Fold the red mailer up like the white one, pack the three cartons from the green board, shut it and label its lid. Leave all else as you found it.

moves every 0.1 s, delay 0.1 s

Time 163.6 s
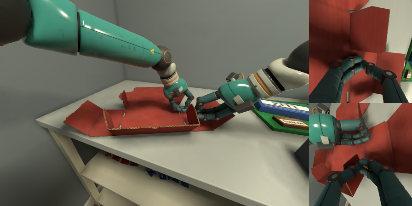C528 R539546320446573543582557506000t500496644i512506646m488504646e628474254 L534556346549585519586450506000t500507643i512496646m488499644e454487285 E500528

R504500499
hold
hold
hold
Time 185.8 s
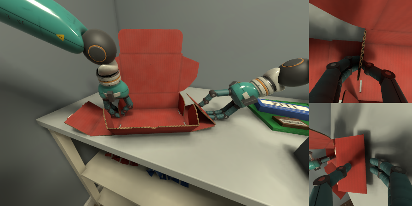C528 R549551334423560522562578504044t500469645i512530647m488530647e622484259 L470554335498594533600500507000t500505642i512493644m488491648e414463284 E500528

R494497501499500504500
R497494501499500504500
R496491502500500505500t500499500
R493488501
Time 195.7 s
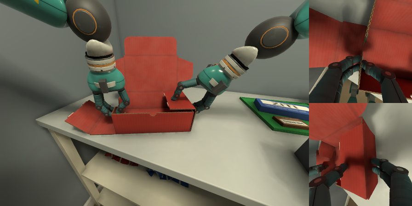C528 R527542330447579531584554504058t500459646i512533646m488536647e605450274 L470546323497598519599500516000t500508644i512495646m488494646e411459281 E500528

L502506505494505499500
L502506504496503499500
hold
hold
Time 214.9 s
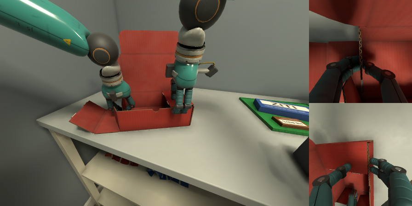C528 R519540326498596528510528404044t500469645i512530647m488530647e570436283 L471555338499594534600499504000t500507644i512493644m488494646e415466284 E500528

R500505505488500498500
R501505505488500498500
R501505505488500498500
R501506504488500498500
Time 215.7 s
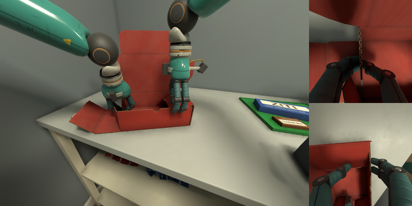C528 R519542327503600498511497401045t500469645i512530647m488531647e568448286 L471555338499594534600499504000t500507644i512493644m488495646e415466284 E500528

R502504501497498500500i500499500m500498500
R503505501494497501500t500495501i500504500m500503500
R503505500492495500500t500486501i500513500m500513500
R503504500493492500500t500481500i500519500m500519500
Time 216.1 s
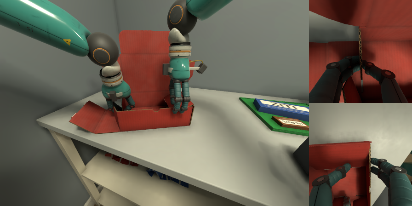C528 R520543327502600492514492401047t500467645i512532647m488532647e568451287 L471555338499594534600499504000t500507644i512493644m488495646e415466284 E500528

R504502500494490499500t500482500i500517500m500517500
R506502500495488499500t500486499
R505502500496487499500t500490499
R505501501497486499500t500493499
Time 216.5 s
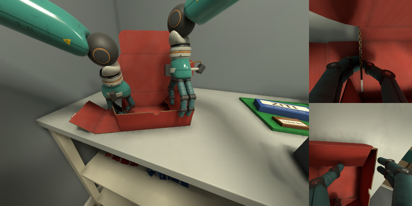C528 R521543326504599485528485405082t500450646i512549647m488549647e567453288 L471555338499594534600499504000t500507644i512493644m488495646e415466284 E500528

R505500501497486499500
R506500502498486499500
R506501502499485498500t500500501
R506501502500484497500t500502501
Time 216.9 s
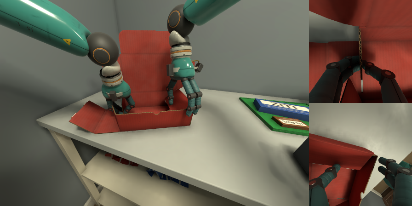C528 R524542326510598483549481415091t500443645i512551647m488550647e567454288 L471555338499594534600499504000t500507644i512493644m488495646e415466284 E500528

R505501502500483497500t500504501
R506501503501483497500t500505501
R506500503502483497500t500505500
R505500504502483497500t500505500
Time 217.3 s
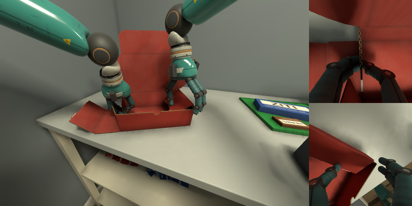C528 R527542326517598488568480430089t500445646i512551647m488550647e567453288 L471555338499594534600499504000t500507644i512493644m488495646e415466284 E500528

R504501505504482498500t500505500
R504503506505483500500e504491498
R504503506506483501500t500503500
R503503506506483500500
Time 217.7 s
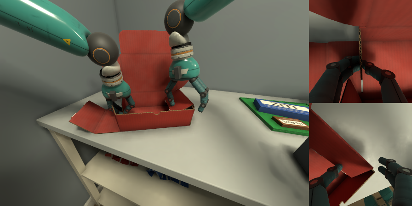C528 R529542328520598500584483449085t500449645i512551647m488550647e569450287 L471555338499594534600499504000t500507644i512493644m488495646e415466284 E500528

R503503506506484500500
R503503506506485501500
R503502504504490501500
hold
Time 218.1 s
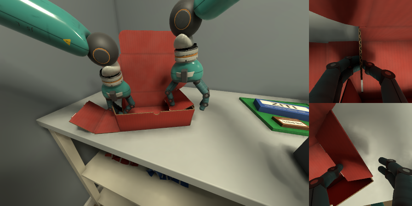C528 R530543331518598512593487467084t500450645i512551647m488550647e572448286 L471555338499594534600499504000t500507644i512493644m488495646e415466284 E500528

hold
Rt500500501
R500502502500500500500t500504501i500497500m500496500
R500504504502495504500t500511500i500489500m500488500
R500506506504490509500
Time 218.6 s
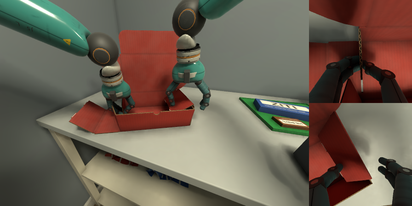C528 R530543331516597515595489471081t500451646i512550647m488549647e574447285 L471555338499594534600499504000t500507644i512493644m488495646e415466284 E500528

R500506507506488511500t500509500i500489500m500488500
R500507507506488512500t500507500i500488500m500488500
R500506507506488512500t500493500i500488500m500488500
R500506507505489511500t500499500i500497500m500498500
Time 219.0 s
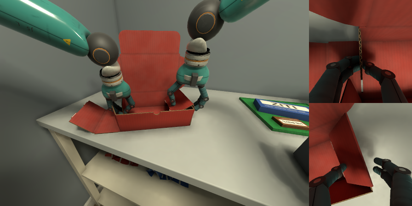C528 R529545333496597525599507488058t500459646i512536647m488534647e585449283 L471555338499594534600499504000t500507644i512493644m488495646e415466284 E500528

R498506507503490511500t500505499i500500499m500499499
R498506506502491512500
R499505506501492512500t500509499i500498499m500498499
R499504506501492511500t500508500i500497500m500497500
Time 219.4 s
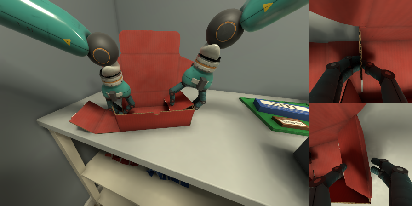C528 R528547336476593527597524503055t500461645i512533646m488531646e594455281 L471555338499594534600499504000t500507644i512493644m488495646e415466284 E500528

R499504506501493509500i500496500m500497500
R500504505501494506500t500506500i500496500m500496500
R501504504500497501500t500506499m500495499
R501505503500499496500i500497499m500494499
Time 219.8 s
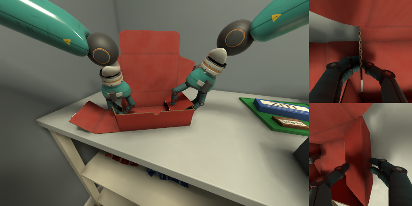C528 R527548337463589525593535513048t500465645i512529646m488530646e598460279 L471555338499594534600499504000t500507644i512493644m488495646e415466284 E500528

R500505502501500494500t500506499m500495500
R501505502501500494500
R501505502500500494500i500499500
R502506502500500494500m500498500
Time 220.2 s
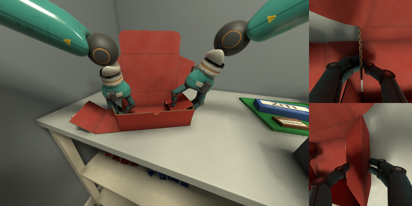C528 R528549337470592526595527514044t500466645i512527645m488526646e595458281 L471555339499594534600499504000t500507644i512493644m488495646e415466284 E500528

R502506502500501495500t500506500
Re494496503
hold
hold
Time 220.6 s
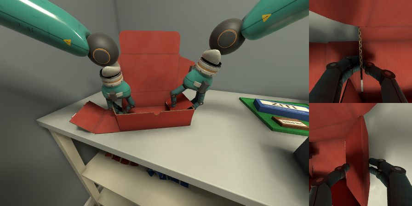C528 R528549337474593527596523514043t500466645i512527646m488526646e593456282 L471555339499594534600499504000t500507644i512493644m488495646e415466284 E500528

R501503502500501500500t500504499
R500501501500502501500t500501500m500499500
R500500501500503502500t500499500i500501500m500501500
R499498501500503502500t500498500i500503500m500502500
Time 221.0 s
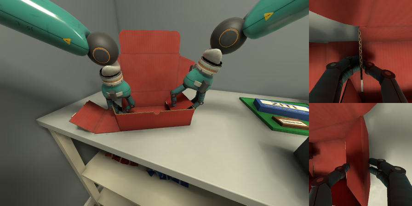C528 R528548337473592528596525513044t500466645i512527646m488527646e594455281 L471555338499594534600499504000t500507644i512493644m488495646e415466284 E500528

R499497500499506501500t500496500i500504500m500503500
R499496499498509498500t500496500i500505500m500504500
R499497497496512496500t500487500i500514501m500516500
R500498497495513495500t500477500i500522501m500523500
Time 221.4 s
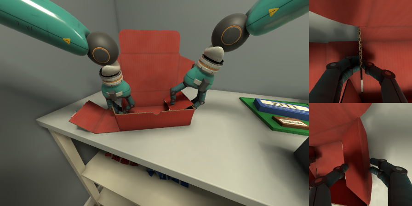C528 R528546336476593529597524502052t500461645i512531646m488530647e592452281 L471555338499594534600499504000t500507644i512493644m488495646e415466284 E500528

R500498497494514494500t500473499i500522501m500522500
R500498497494515494500t500477498i500515500
R500499496494515495500t500486497
R500500496493515496500m500503500
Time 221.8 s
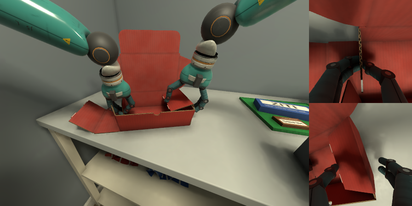C528 R528545334488596526597517482099t500436645i512552647m488552647e587450283 L471555338499594534600499504000t500507644i512493644m488495646e415466284 E500528

R500500496493515496500t500504501
R499499496493514497500t500508502
R499500496493514498500t500510502e488498503
R500501496493515498500t500509501
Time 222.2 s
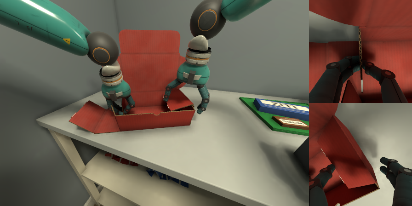C528 R528544331499599517590508458104t500433644i512554647m488555647e581448284 L471555338499594534600499504000t500507644i512493644m488495646e415466284 E500528

R500502496495514500500t500509501
R500503496496513502500t500509501
R500503496496513503500t500509502
R501504496497513503500t500510502
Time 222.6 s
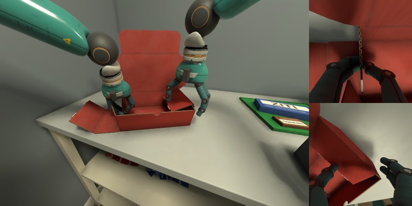C528 R527543329500599510579506440100t500437644i512554647m488555647e580449285 L471555338499594534600499504000t500507644i512493644m488495646e415466284 E500528

R501506496499511505500t500510502
R501507497502509507500t500510502
R502508498504507507500t500510502
R502509499504506507500t500510502
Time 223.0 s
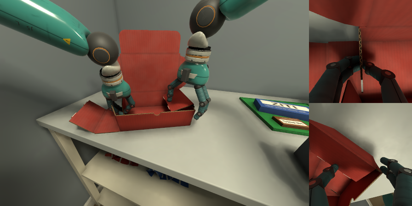C528 R526544328492599513569514429098t500439645i512554647m488555647e585448283 L471555338499594534600499504000t500507644i512493644m488495646e415466284 E500528

R502507500502504504500t500510501
hold
Rt500510501
hold
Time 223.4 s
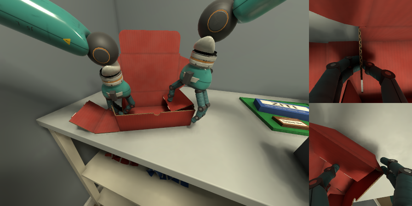C528 R526545328487598517565521427096t500441645i512554647m488555647e586448283 L471555338499594534600499504000t500507644i512493644m488495646e415466284 E500528

Rt500509501
R503503503500500501500
R504503506501499503500
R504502507502499503500t500507501
R503501508503499503500
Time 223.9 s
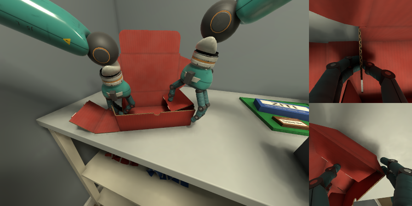C528 R526545329483597519565525428093t500445646i512554647m488555647e589449282 L471555338499594534600499504000t500507644i512493644m488495646e415466284 E500528

R502500507503499504500t500503501
R501499505504499505500t500501501
R501499505504498504500t500499500
R500500505503498503500t500497500m500498500
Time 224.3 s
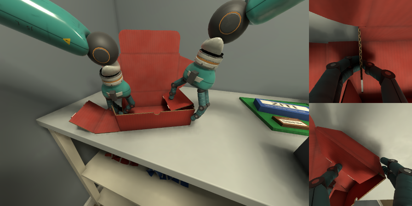C528 R527544331477594524564533431092t500447647i512554647m488557647e592449281 L471555338499594534600499504000t500507644i512493644m488495646e415466284 E500528

R499501505502498502500t500496499
R498501505501498500500t500495499m500497500
R498501506500498500500t500496499
R498501505500498500500
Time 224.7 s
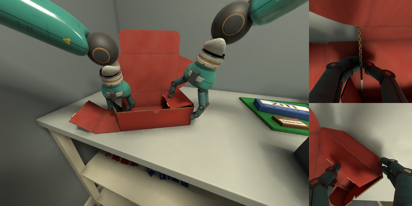C528 R526544332475594525566535433097t500442646i512554647m488557646e593450281 L471555338499594534600499504000t500507644i512493644m488495646e415466284 E500528

R499502504m500496500
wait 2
Rm500495501
Rt500506500i500496500m500496501
R499503501498498498500t500513500i500488500m500498501
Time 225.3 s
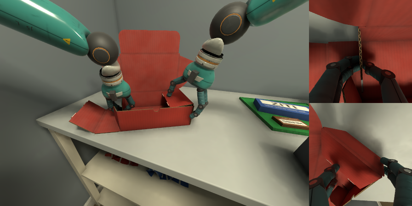C528 R526544333475594524567535434097t500441646i512554647m488557646e592450281 L471555338499594534600499504000t500507644i512493644m488495646e415466284 E500528

R499505500496497496500t500513500
R500506500495496495500t500510500i500488500m500499500
R500506499495496495500t500507500i500501500
R500506499496496495500
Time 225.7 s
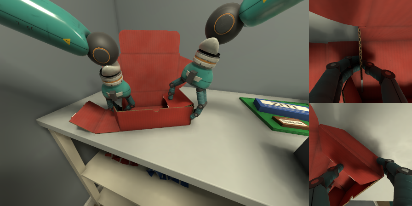C528 R526545332479596518571528436081t500452645i512544647m488556646e589452282 L471555338499594534600499504000t500507644i512493644m488495646e415466284 E500528

R500505499496497496500t500506500
R500505499496497496500t500500501i500494500m500494501 L498514497
R500504499496497496500t500499500
R500504499497497496500t500499500i500492500m500493501
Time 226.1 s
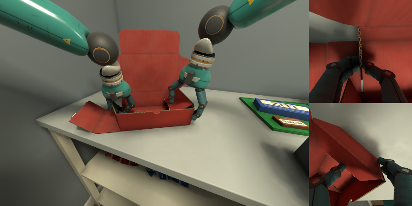C528 R526547331484598512576520438078t500455646i512544647m488555647e586453284 L471555338499594534600499504000t500507644i512493644m488495646e415466284 E500528

R500504500497497497500t500503499i500495499m500496500
R501504499497498496500t500504500i500496500
R501504500497499495500t500504500
R501504500496499495500t500505500i500495500m500494500
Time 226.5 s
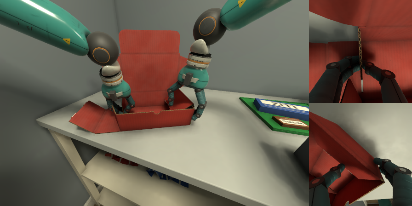C528 R526548330490599508579513440072t500455645i512538646m488551647e583454285 L471555338499594534600499504000t500507644i512493644m488495646e415466284 E500528

R502504499496499496500t500505500m500493500
R502504499496500496500t500505500i500496500
R502504499496500495500t500507500i500496500m500495500
R503504499497500495500m500497500
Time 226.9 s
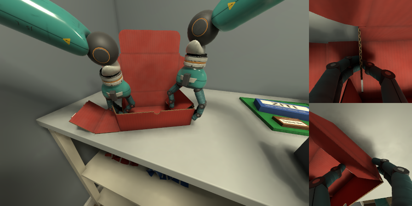C528 R527548329496600502580505440067t500455645i512534647m488546647e580455286 L471555338499594534600499504000t500507644i512493644m488495646e415466284 E500528

R504505499497500496500m500498500
R504505498496500496500t500508500
R504506498496500495500
R504506498497500496500t500507500m500498500
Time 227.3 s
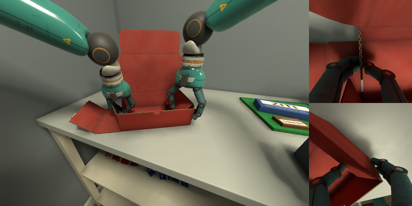C528 R527548329500600499580499441066t500455645i512532647m488544647e577455286 L471555338499594534600499504000t500507644i512493644m488495646e415466284 E500528

Rt500510500i500498500m500496500
Rt500511499i500497499
Rt500512499i500496499m500495500
Rt500513499i500496499m500495500
R505504498502502503500t500514499i500496499m500494499
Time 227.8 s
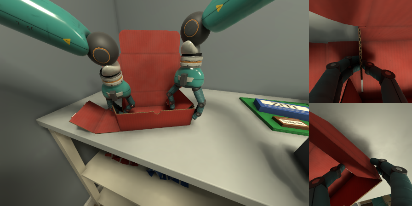C528 R528548329501600499581498441064t500455645i512530646m488542647e577455287 L471555338499594534600499504000t500507644i512493644m488495646e415466284 E500528

R506502497506504508500t500515499i500495499m500493499e521491493
R507499497508504510500t500513500i500498500m500496500
R506498498508505510500t500508500i500501501m500500501
R505498498508505511500m500501500
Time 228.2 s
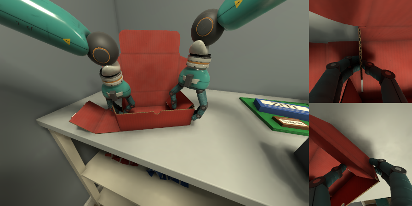C528 R529548328489599509578514438056t500460645i512527646m488539646e587451283 L471555338499594534600499504000t500507644i512493644m488495646e415466284 E500528

R506497497509505511500t500504500i500501500
R506497496509506510500t500507499i500497499m500497499
R505497495509506510500t500507499
R504498495509506510500t500507499i500497500m500496500
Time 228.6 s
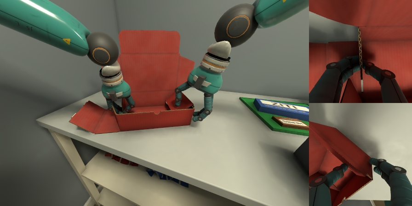C528 R530546326476594523569533436053t500463645i512527646m488538646e597448278 L471555338499594534600499504000t500507644i512493644m488495646e415466284 E500528

R502499497506503507500t500506499i500497500m500497500
Rt500506499i500497500m500497500
Ri500497500m500497500
R500501501t500506500i500497500m500497500 L500501501500500500500
